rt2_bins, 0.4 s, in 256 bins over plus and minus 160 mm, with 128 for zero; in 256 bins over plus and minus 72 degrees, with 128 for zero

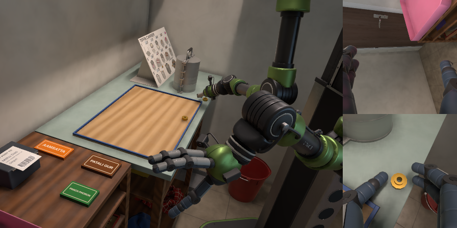R 143 -619 33, -10 -80 -59, -98 -3 20, 37, tips 0 -28 145, 12 27 147, -12 27 146. L 565 317 293, 92 18 -34, -33 -6 -94, 126, tips 0 75 145, 12 -74 147, -12 -74 147. Base. Camera 672 670 663, -22 -84 -49, -97 19 12

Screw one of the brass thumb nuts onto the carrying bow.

0 128 128 120 127 128 128 180 128 128 128 128 128 128 128 128 128 128 128 128 128 128 128 0 128 128 128 128 128 128 128 128 128 128 128 128
